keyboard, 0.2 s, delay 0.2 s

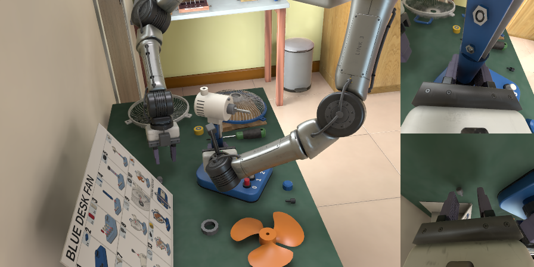R -173 745 1003, -3 98 -18, 97 8 24, 40. L -10 719 985, -7 26 96, 100 0 7, 34. Base. Camera 812, -5 55 83, 100 9 0

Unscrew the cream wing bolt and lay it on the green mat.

R> d32 r21 w16 k10 e9 j3 z6 L> x34
